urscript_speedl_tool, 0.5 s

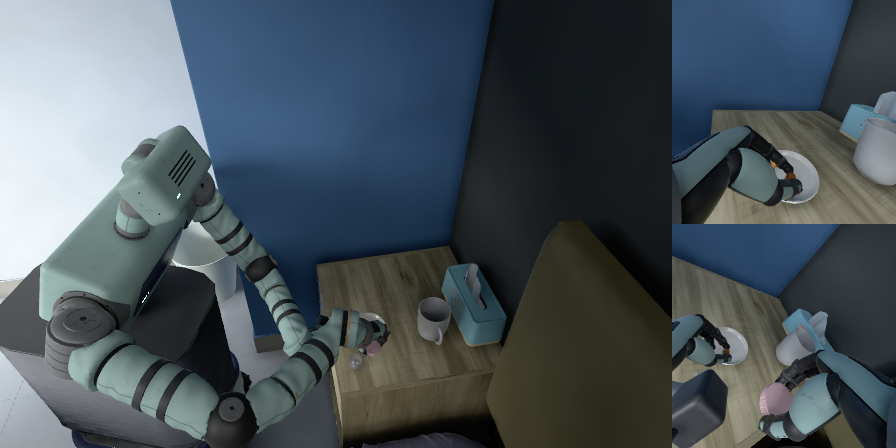R 59 931 621, 0 100 0, 77 0 64, 35, tips 12 15 105, 20 62 106, 6 63 106. L 36 1009 725, 83 55 5, 6 0 -100, 2, tips 13 -28 104, 13 -50 106, 5 -37 59. Base. Camera 1546, -2 65 76, 100 3 0

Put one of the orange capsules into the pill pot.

speedl(in_tool([0.000, 0.000, 0.000, 0.00, 0.00, 0.00]), a=5) # right
rq_move(192) # right
set_thumb([0.000, 0.000, 0.000]) # right
set_index([0.000, 0.000, 0.000]) # right
set_middle([0.000, 0.000, 0.000]) # right
speedl(in_tool([-0.033, 0.125, -0.036, -0.26, 0.06, 0.16]), a=5) # left
rq_move(255) # left
set_thumb([0.000, 0.000, 0.000]) # left
set_index([0.000, 0.000, 0.000]) # left
set_middle([0.000, 0.000, 0.000]) # left
set_base([0.000, 0.000, 0.000])
